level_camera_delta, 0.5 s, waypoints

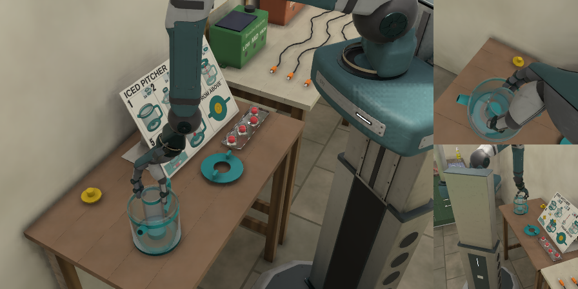R -161 815 750, 5 91 -41, -80 28 53, 64, tips 15 7 124, 21 85 126, 4 86 125. Base. Camera 974, 0 65 76, 100 0 0

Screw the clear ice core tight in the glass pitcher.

R501499496548387493501t500500500i500501500m500500500 B501500500
